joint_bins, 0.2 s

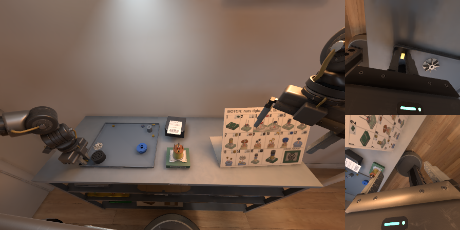R joints 150 41 -113 133 -74 44 -141, 359 -267 340, 0 0 -100, -63 -77 0, 110. L joints 106 75 -126 119 -70 -6 48, 362 484 20, 0 0 -100, 100 10 0, 18. Torso joints 687. Base. Camera 133 9 590, 73 8 -67, 11 -99 0

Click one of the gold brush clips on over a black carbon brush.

128 128 128 128 128 128 128 255 128 128 128 127 128 128 128 41 128 128 128 128
